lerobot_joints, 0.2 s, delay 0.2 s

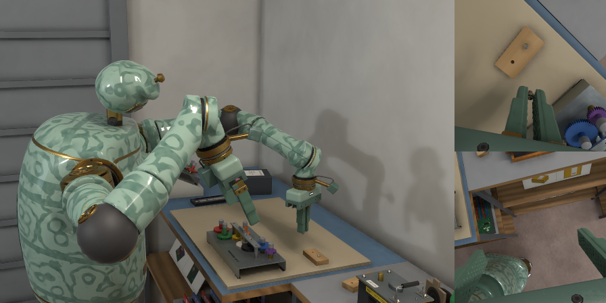R joints 112 75 -62 131 146 -122 81, 399 -293 316, 39 14 -91, 34 -94 0, 110. L joints 112 18 -113 72 133 -90 35, 590 112 109, 1 0 -100, -67 -74 -1, 8. Torso joints 270. Base. Camera 363 -1293 680, 1 97 -24, 100 -1 0
{"right_j1.pos": 112.1, "right_j2.pos": 74.9, "right_j3.pos": -61.6, "right_j4.pos": 130.8, "right_j5.pos": 145.8, "right_j6.pos": -121.9, "right_j7.pos": 81.0, "right_grip.pos": 100, "left_j1.pos": 112.3, "left_j2.pos": 17.6, "left_j3.pos": -112.7, "left_j4.pos": 72.5, "left_j5.pos": 132.7, "left_j6.pos": -89.9, "left_j7.pos": 35.0, "left_grip.pos": 7, "t1.pos": 269.9, "forward.pos": 0.0, "left.pos": 0.0, "turn_left.pos": 0.0}

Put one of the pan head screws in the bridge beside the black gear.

{"right_j1.pos": 112.5, "right_j2.pos": 74.8, "right_j3.pos": -61.6, "right_j4.pos": 130.7, "right_j5.pos": 146.2, "right_j6.pos": -122.3, "right_j7.pos": 81.3, "right_grip.pos": 100, "left_j1.pos": 126.7, "left_j2.pos": 16.7, "left_j3.pos": -122.6, "left_j4.pos": 95.7, "left_j5.pos": 136.2, "left_j6.pos": -76.7, "left_j7.pos": 90.0, "left_grip.pos": 0, "t1.pos": 268.3, "forward.pos": -0.1, "left.pos": 0.0, "turn_left.pos": 0.0}
